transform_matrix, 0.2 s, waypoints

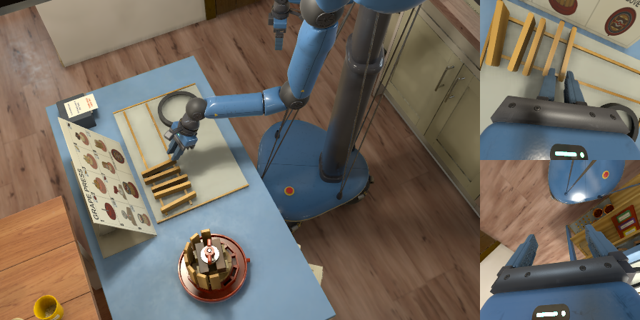R 176 -215 909, 0 0 -100, 0 100 0, 94. L 531 332 874, 43 27 -86, 61 -79 6, 21. Base. Camera 207 1213 2355, 5 -51 -86, -100 -7 -2
right matrix: -1.000 0.001 -0.001 0.176 0.001 1.000 0.000 -0.215 0.001 0.000 -1.000 0.909; gripper: 0.094
left matrix: 0.663 0.615 0.428 0.531 0.556 -0.787 0.269 0.332 0.502 0.060 -0.863 0.874; gripper: 0.021
base: 0.000 0.000 0.000

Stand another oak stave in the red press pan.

right matrix: -1.000 0.001 0.000 0.176 0.001 1.000 0.000 -0.215 0.000 0.000 -1.000 0.909
left matrix: 0.728 0.538 0.426 0.536 0.469 -0.843 0.262 0.322 0.500 0.009 -0.866 0.862
base: 0.000 0.000 0.001
